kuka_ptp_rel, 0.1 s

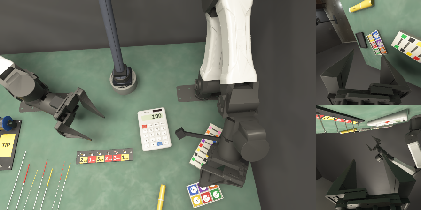R joints 51 -61 173 -11 78 -6, 206 -72 112, 45 88 -18, -89 44 -6, 75. L joints -2 -24 143 18 80 59, 363 245 96, 68 -14 -72, -58 50 -65, 75. Camera 393 120 701, -38 1 -92, 6 100 -2

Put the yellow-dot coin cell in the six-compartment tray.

L: PTP_REL {A1 0.00, A2 -1.15, A3 0.00, A4 1.13, A5 0.00, A6 0.00}
